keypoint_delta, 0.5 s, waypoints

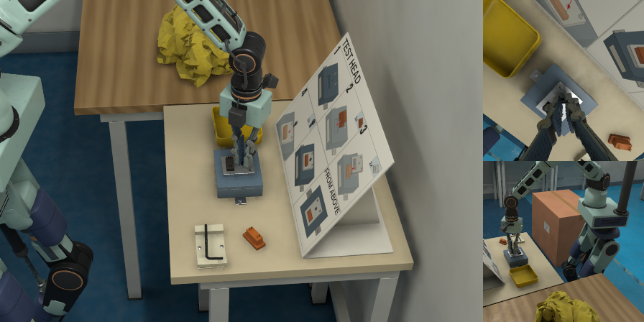R 37 1217 1295, 0 100 0, 90 0 -44, 8. Base. Camera 2082, 2 69 73, 100 -3 0

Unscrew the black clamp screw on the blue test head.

R500500498510500474490500525 B500500500
